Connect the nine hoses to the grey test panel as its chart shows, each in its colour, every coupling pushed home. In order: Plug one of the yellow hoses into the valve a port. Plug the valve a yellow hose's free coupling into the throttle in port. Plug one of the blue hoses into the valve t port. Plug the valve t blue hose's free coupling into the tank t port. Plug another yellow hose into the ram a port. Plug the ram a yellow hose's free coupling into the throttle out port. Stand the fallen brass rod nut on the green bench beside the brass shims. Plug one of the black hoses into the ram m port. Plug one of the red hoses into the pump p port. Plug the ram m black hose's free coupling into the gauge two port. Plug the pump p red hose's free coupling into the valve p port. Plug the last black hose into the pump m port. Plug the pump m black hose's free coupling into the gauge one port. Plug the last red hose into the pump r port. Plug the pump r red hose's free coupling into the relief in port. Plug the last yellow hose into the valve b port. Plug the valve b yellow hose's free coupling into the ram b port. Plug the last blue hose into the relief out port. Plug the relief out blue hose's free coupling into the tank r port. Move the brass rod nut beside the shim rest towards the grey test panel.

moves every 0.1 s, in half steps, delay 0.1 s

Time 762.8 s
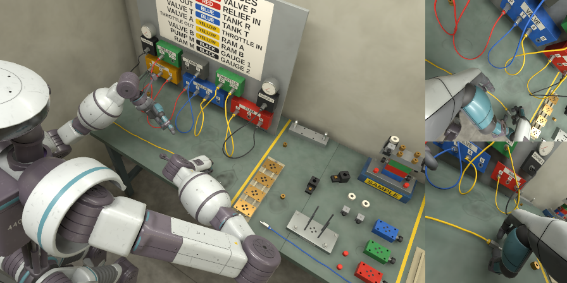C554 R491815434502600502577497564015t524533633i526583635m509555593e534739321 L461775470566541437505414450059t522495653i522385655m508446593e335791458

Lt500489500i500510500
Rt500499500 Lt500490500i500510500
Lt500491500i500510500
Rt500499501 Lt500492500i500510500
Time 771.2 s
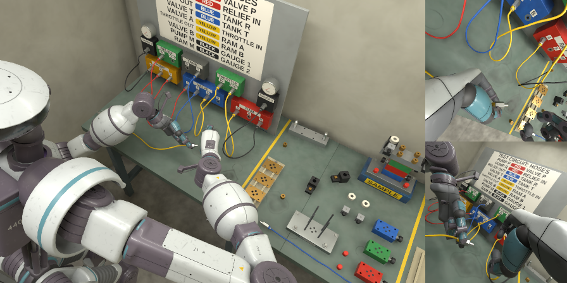C554 R502773447507586551514449585019t524531633i526586635m509555593e536710294 L480784456569532435495413452002t521458653i524428655m509444579e344798446

R477524498492538503500 L498414500494484499500e517482532
R477522498492538503500 L498396500492480499500e518470552
R475522498492536501500 L497392505489478498500e528470546
R477522498492530501500 L501402516488474498500e525468553
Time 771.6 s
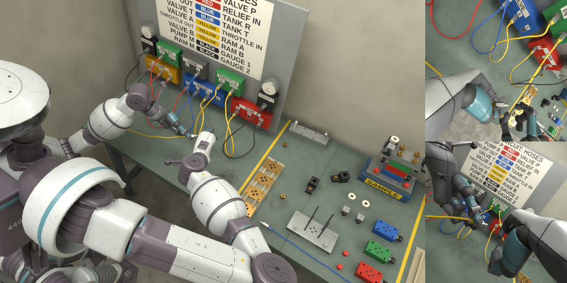C554 R499777446517589543536454581019t524531633i526586635m509555593e538717303 L480766456577528443500411455002t521458653i524428655m509444579e348794452

R483514497494522501500 L510416537485470496500e530468546
R490508500496514501500 L517438558485468496500e534480523
L524466571483466497500e530488509
R498502500 L529484582485466496500e513484520
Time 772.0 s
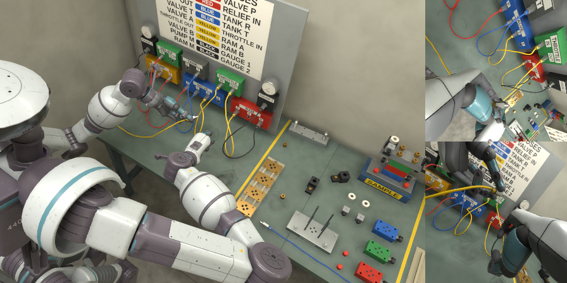C554 R496780445522591536550458576019t524531633i526586635m509555593e537726311 L482748464589522459507406465002t521458653i524428655m509444579e355789460

L530496588485464496500e506482527
L531502592485464496500e512488514
L531510590485464496500e524498496
L529526580485464496500e523506482
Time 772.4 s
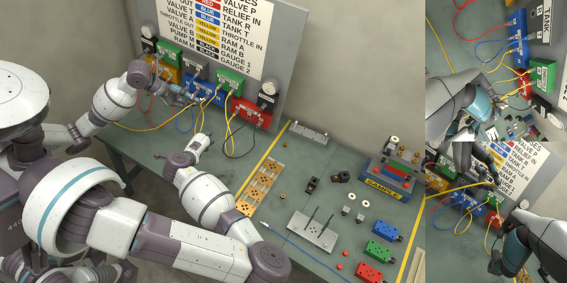C554 R495780445523591535551458576019t524531633i526586635m509555593e537726312 L488746484597516481512403479002t521458653i524428655m509444579e358785464

L525554569485464496500e513518468
L518578550487468496500e499530456
R500500500 L510598527489474498500e487538443
L504610510492478499500e488546423
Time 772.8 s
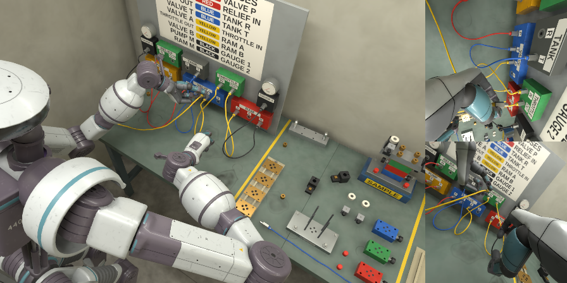C554 R496780445523591535551458576019t524531633i526586635m509555593e537726312 L494756500599512503512401492002t521458653i524428655m509444579e361788458

L502610502494480499500e489546419
L507606507494484499500e490534437
L516594522496486499500e498520460
L526572536498490500500e512504484
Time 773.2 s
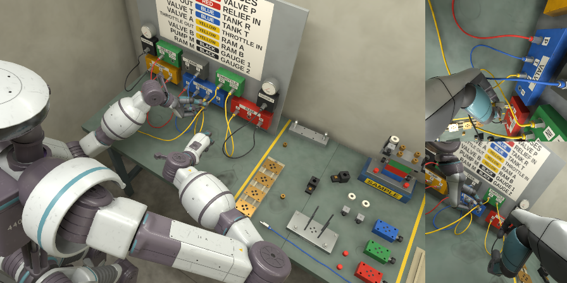C554 R495780445523591535551458576019t524531633i526586635m509555593e537726312 L494776502598512515512401499002t521458653i524428655m509444579e358797444

L532556546498494500500t503478492i504523491e523494502
L534534549e529486516
L529524544e527484518
L519512529e519488515
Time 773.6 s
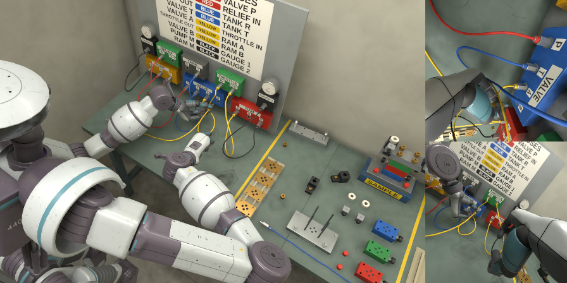C554 R496780445523591535550458575019t524531633i526586635m509555593e537726312 L500790511597511520511401502002t521458653i524428655m509444579e362796444

L508506513
hold
hold
hold
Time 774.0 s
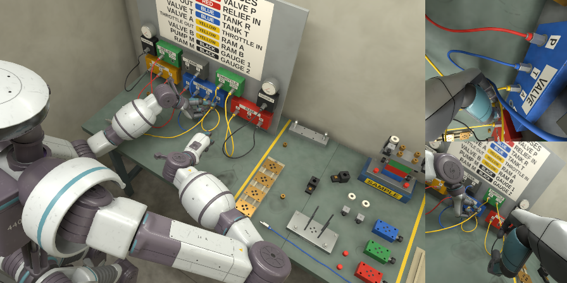C554 R495780445523591535550458576019t524531633i526586635m509555593e537726312 L504792516597511521511401502002t520458653i524429655m509444579e365794446

hold
L503502504496500503500
L503502508493500505500
L506502509491502506500
L506504509491502506500
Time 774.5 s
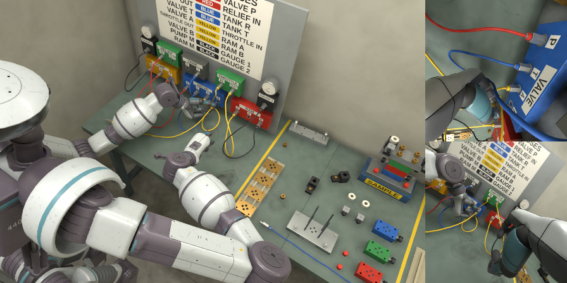C554 R496780445523591535550458576019t524531633i526586635m509555593e537726312 L504792516597513521512401503002t520458653i524429655m509444579e366793447

L508502511495502505500
L508500511
L506502509498500500500
L506500509
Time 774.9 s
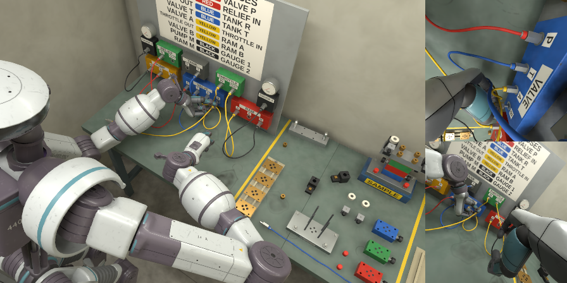C554 R496780445523591535550458575019t524531633i526586635m509555593e537726312 L505793518597518519516402508002t520458653i524429655m509444579e369791450

L506500509
L506500509
L506500511
L508500511
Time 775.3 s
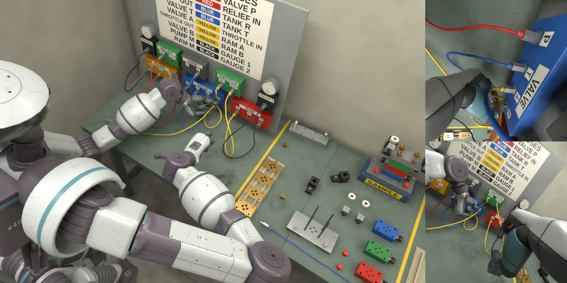C554 R495780445523591535550458575019t524531633i526586635m509555593e537726312 L506793520597518519516402509001t519458652i524428655m509444579e370791450

hold
L505500507
hold
L500502500500500500500
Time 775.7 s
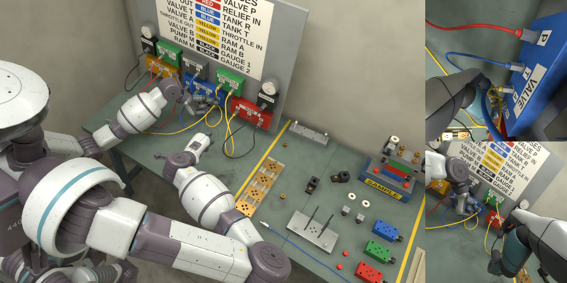C554 R495780445523591535550458575019t524531633i526586635m509555593e537726312 L507793520597518519516402509001t519458652i524428655m509444579e371790451

L500500500
hold
L500500502
hold
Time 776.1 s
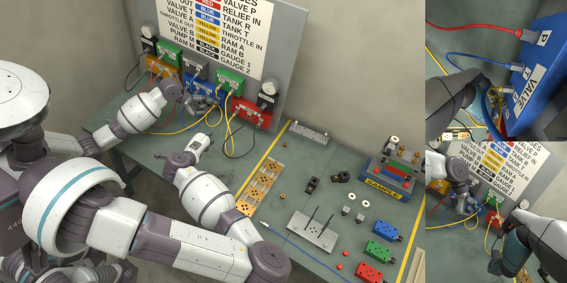C554 R496780445523591535550458576019t524531633i526586635m509555593e537726312 L507793520597518519516402509001t519458652i524428655m509444579e371790451

hold
L500500502502500500500
Lt504482494i503518493m500501502
Lt503495498i501505497m500502505
Lt502506501i499492500m500503509
